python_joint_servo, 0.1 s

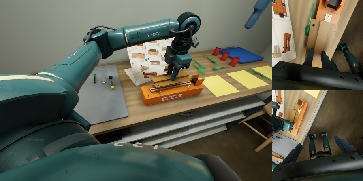R joints 149 14 -118 76 -34 98 -129, 412 -66 384, 0 0 -100, 0 -100 0, 110. L joints 90 29 -79 87 -91 102 19, 506 128 133, 0 1 -100, -62 -78 -1, 25. Torso joints 322. Base. Head 34 46. Camera 96 45 431, 57 39 -72, 57 -82 0
right.servo_j([2.594, 0.244, -2.065, 1.321, -0.597, 1.714, -2.253])
right.gripper.move(0.110)
left.servo_j([1.572, 0.511, -1.372, 1.512, -1.585, 1.776, 0.329])
left.gripper.move(0.025)
torso.move(0.322)
base.move(0.000, 0.000, 0.000)
head.move(0.601, 0.800)

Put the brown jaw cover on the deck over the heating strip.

right.servo_j([2.594, 0.243, -2.064, 1.320, -0.597, 1.714, -2.253])
left.servo_j([1.550, 0.465, -1.386, 1.465, -1.612, 1.740, 0.289])
left.gripper.move(0.000)
